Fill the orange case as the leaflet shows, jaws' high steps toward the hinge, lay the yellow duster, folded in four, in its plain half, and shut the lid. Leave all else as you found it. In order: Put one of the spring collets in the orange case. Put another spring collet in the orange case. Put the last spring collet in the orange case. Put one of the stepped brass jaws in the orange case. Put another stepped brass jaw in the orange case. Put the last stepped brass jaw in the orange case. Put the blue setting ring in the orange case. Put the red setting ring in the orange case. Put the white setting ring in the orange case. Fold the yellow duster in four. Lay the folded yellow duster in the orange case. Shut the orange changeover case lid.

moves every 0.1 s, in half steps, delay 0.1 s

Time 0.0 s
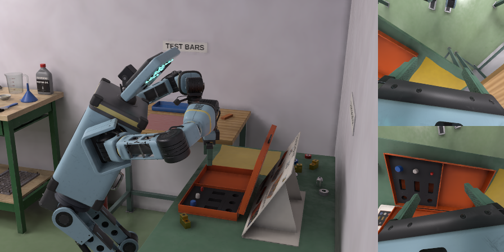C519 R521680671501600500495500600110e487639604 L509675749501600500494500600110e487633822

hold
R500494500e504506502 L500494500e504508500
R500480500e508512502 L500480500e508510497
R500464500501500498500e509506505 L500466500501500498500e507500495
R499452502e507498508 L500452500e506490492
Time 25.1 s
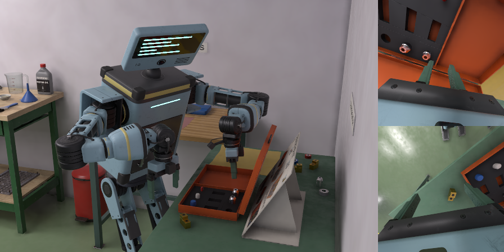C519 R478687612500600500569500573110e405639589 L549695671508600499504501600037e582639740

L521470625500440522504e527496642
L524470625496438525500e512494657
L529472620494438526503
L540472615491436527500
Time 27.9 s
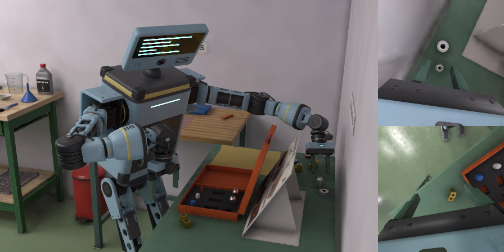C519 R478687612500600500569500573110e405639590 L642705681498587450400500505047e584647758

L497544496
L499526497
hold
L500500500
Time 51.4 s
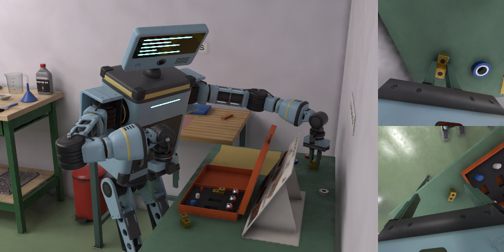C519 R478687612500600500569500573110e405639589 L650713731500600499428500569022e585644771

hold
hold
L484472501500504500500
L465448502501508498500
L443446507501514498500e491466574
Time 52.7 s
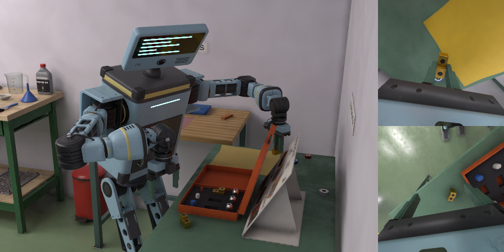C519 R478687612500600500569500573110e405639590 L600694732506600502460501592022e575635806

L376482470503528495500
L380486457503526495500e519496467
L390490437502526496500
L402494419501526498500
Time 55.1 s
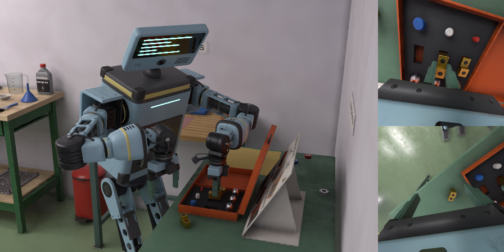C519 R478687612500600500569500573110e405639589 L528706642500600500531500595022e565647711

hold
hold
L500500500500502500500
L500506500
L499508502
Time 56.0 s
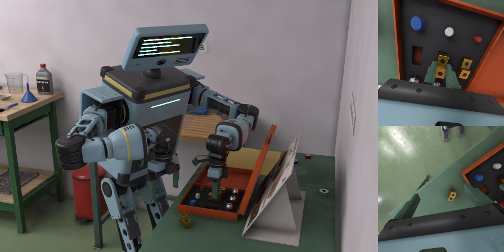C519 R478687612500600500569500573110e405639589 L528708643500600500531500595022e565648711

L500506500
L498506499
L498508499
L500510500
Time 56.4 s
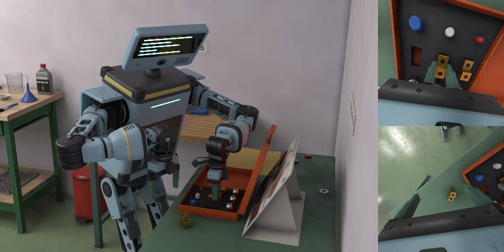C519 R478687612500600500569500573110e405639589 L528710642500600500531500595022e564649711

L500510500
L500508500
L500498500
hold
hold
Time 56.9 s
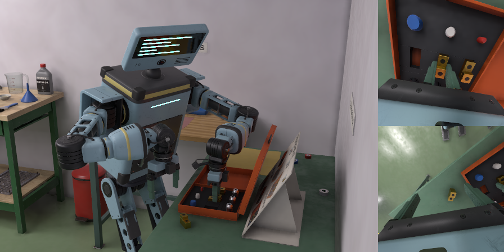C519 R478687612500600500569500573110e405639589 L528712642500600500531500595022e564650711

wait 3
L500498500500500500510
L500500500500500500509
hold
hold
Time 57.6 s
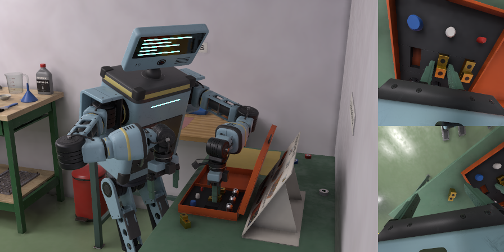C519 R478687612500600500569500573110e405639589 L528711642500600500531500595031e564650711

hold
hold
R519516494506512505476 L499468502
R541534485512528513460 L502438505
R564548481520540517460 L512444524
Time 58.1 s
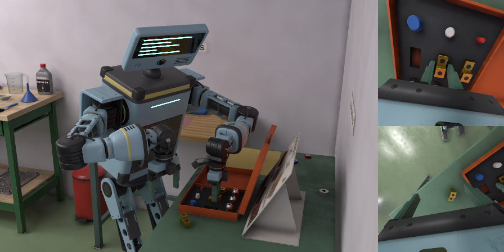C519 R480690611497600503573500568098e410641589 L527707643500600500532500595031e565647711

R574554477525546517460 L526468551
R565546482520540513468 L536476579
R547536488513528509500 L542474598e557484590
R523518494507514504500 L546476609e556482602
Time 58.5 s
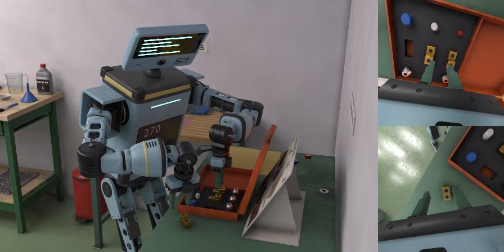C519 R494700606490597521590500543044e425647590 L534699655500600500531500595031e575644725

R505506498 L547478610e548484608
L547480610e539486612
L547480610e531486619
L547480610e522486624
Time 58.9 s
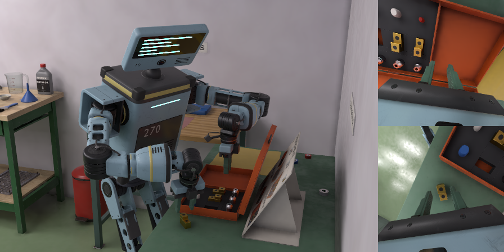C519 R496701606489597524592500540044e425647590 L544694679500600499531500595031e584640750

L547482610e511484627
L547480607
L545478601
L536482583
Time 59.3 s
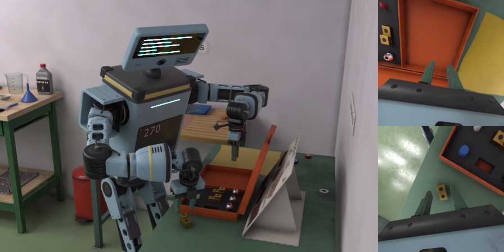C519 R496701606490597524592500540044e425647590 L554690703500600500531500595031e585637777

L525486560
L514492530
L504498509
L502500501500500500500
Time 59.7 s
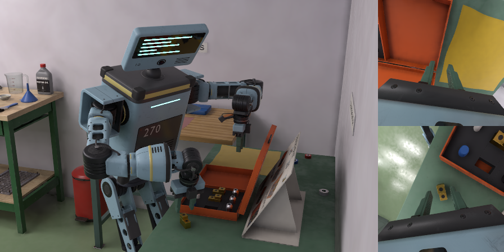C519 R496701606490597524592500540044e425647590 L559687713500600500531500595031e582636787

hold
hold
R500518500
R501538498
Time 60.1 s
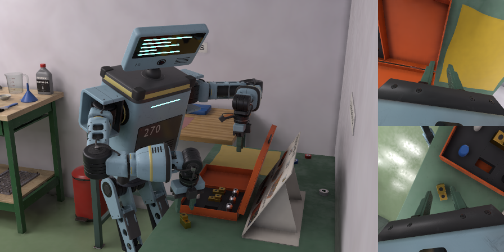C519 R496702606490597523592500540044e425648590 L559687714500600500531500595031e582636788

R501546498
R502540496500502500500
R501524498
hold
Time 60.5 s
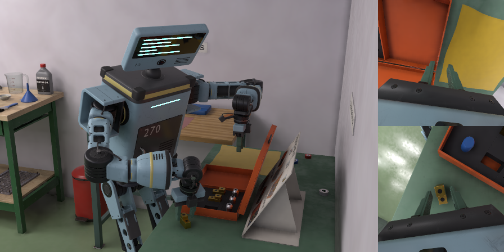C519 R496711605490597524592500539044e426652591 L559687713500600500531500595031e582636788

hold
hold
R500500500500500500469
hold
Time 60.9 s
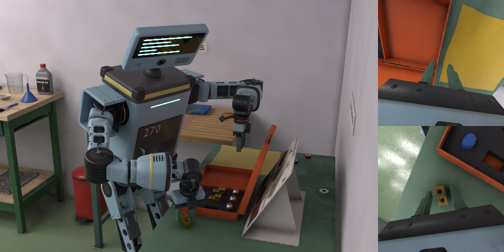C519 R496711605490597524592500539042e426652591 L559687713500600500531500595031e582636788

hold
hold
hold
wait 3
R504472502500484500500
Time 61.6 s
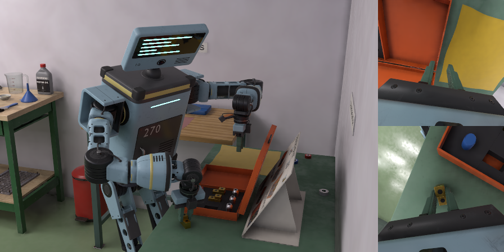C519 R496711605490597524592500539022e426652591 L559687713500600500531500595031e582636788

R507444504500466500500e518470496
R512438508500444500500e530464498 L500500500
R512450511500426500500
R514460512500418500500
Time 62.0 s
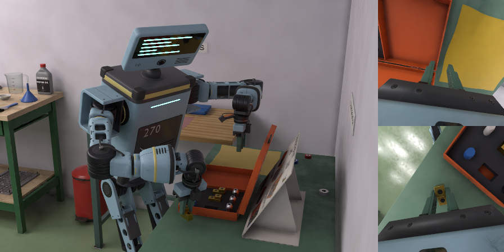C519 R498701607483597519575500566022e432646591 L559687713500600500531500595031e582636788

R515466510500416500500
R517472511500416500500e539472507
R517478511500416500500e536460505
R517484511500416500500e530466507
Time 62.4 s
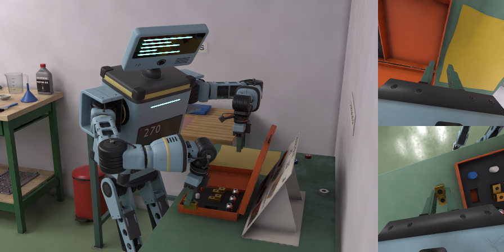C519 R501694609475597505521500598022e441640592 L559687713500600500531500595031e582636788

R519488512500418500500e528480507
R520490513501416498500e523486507
R520494513502416501500e520490506
R522494514500416500500e517490506
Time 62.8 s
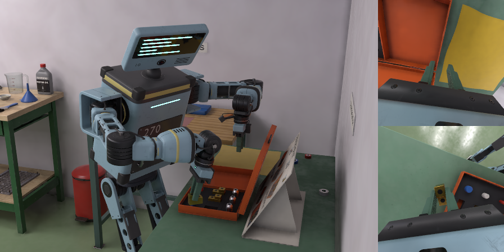C519 R505692611477597490459500591022e446636594 L559687713500600500531500595031e582636788

R522496514500418500500e513490505
R523496516500416500500e510490503
R522500518502416501500e505492503
R523498516503416499500e500492500
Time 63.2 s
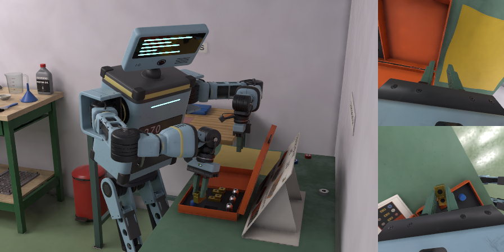C519 R510692615487597478413500549022e448635595 L559687713500600500531500595031e582636788

R524498515501416498500e498492499
R522504518500416500500e496496498
R524498519500416500500e495494497
R524502519500418500500e492508498
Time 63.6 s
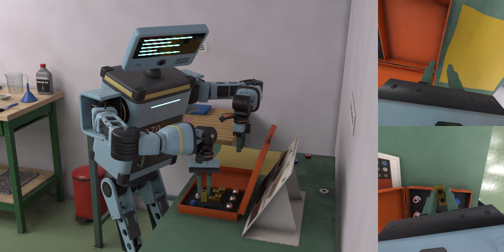C519 R516692618503597475401500488022e448633594 L559687713500600500531500595031e582636788

R525506522500416500500
R525504522501416498500
R521508524500416500500
R521512524500416500500
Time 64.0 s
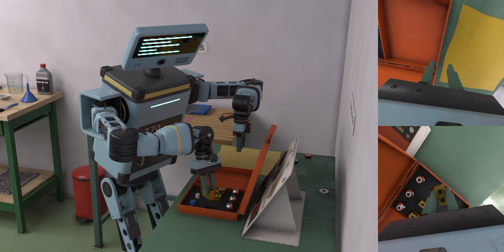C519 R521693623518597481427500432022e446635594 L559687713500600500531500595031e582636788

R520522522500422500500
R513538514501446498500
R505546507501472498500
R501532503
